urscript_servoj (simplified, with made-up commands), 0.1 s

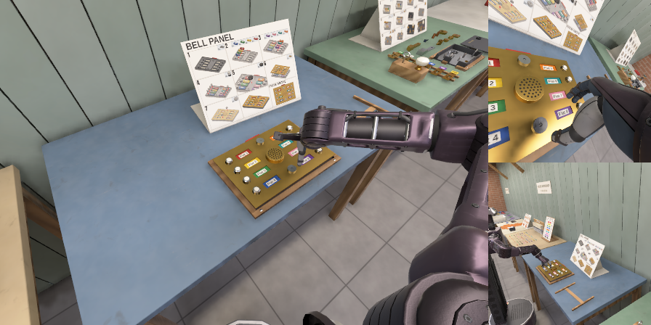R joints 88 71 -107 114 43 -71 92, 481 -342 87, 0 0 -100, 81 -59 0, 60, tips 12 3 104, 20 76 105, 5 76 105, -8 34 55, -18 33 49. Torso joints 696. Base. Camera 123 -31 564, 61 -24 -76, -36 -93 0
servoj([1.5336, 1.2405, -1.8592, 1.9821, 0.7432, -1.2342, 1.6071])
rq_move(64)
set_thumb([0.012, 0.003, 0.104])
set_index([0.020, 0.076, 0.105])
set_middle([0.005, 0.076, 0.105])
set_ring([-0.008, 0.034, 0.055])
set_little([-0.018, 0.033, 0.049])
set_torso([0.696])
set_base([0.000, 0.000, 0.0000])

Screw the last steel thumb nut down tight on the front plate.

servoj([1.6058, 1.3017, -1.8118, 1.9153, 0.8504, -1.2183, 1.4284])
set_ring([-0.008, 0.034, 0.056])
set_little([-0.017, 0.033, 0.050])
set_base([0.000, 0.000, 0.0003])
